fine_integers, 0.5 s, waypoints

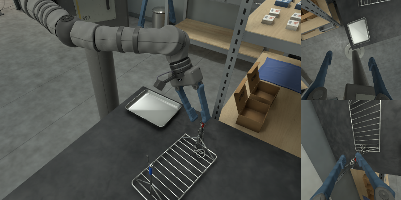R 750 133 198, 50 17 -85, -80 -28 -53, 34. L 380 168 365, 0 0 -100, 0 -100 0, 124. Camera 1127 -221 704, -68 32 -66, 44 90 -1
75003,13284,19778,-21601,15427,-4428,3381,38045,16784,36505,31394,36,-10,12400

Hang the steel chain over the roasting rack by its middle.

73754,11547,27846,-21607,15411,-4445,3381,38038,16782,36505,31395,36,-11,12400
